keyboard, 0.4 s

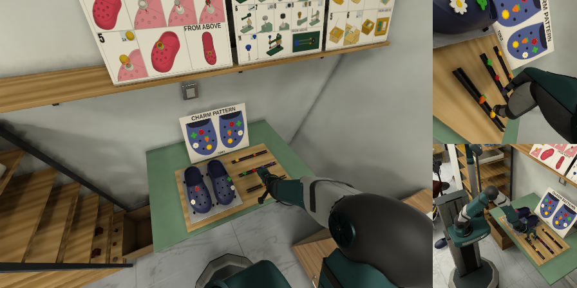R 261 709 347, 39 90 17, -35 -2 94, 16, tips 15 25 124, 15 68 126, 6 43 74. Base. Head 70 50. Camera 1618, 0 77 64, 100 0 0

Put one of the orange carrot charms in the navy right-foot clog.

> a1 f14 z4 thumb 0 -3 0 index 0 4 0
